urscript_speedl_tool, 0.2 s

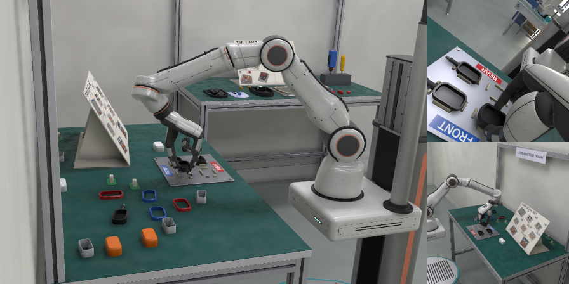R -70 609 1635, 0 100 -2, 95 0 30, 19, tips 21 38 176, 21 94 178, 9 64 89, -14 60 80, -31 60 72. Base. Camera 1459, 1 31 95, 100 -4 0

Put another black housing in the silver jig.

speedl(in_tool([-0.002, -0.001, 0.009, 0.00, 0.00, 0.00]), a=5)
rq_move(248)
set_thumb([0.000, 0.000, 0.000])
set_index([0.000, 0.000, 0.000])
set_middle([0.000, 0.000, 0.000])
set_ring([0.000, 0.000, 0.000])
set_little([0.000, 0.000, 0.000])
set_base([0.000, 0.000, 0.00])
